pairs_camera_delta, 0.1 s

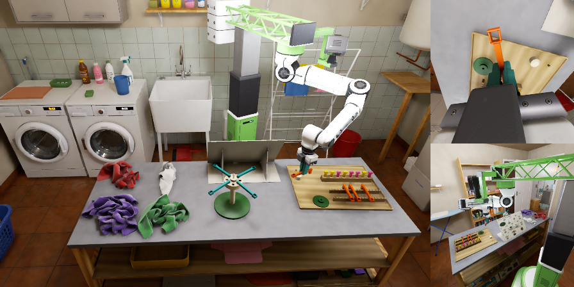R 451 141 1405, 0 83 56, -42 -51 75, 9. Base. Camera 1074, 0 -83 -56

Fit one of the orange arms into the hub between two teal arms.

position x=-60 y=-20 z=-12 rotation rx=-0.1 ry=+19.1 rz=+12.9 grip=-9 | base forward=+0 left=+0 turn_left=+0.0
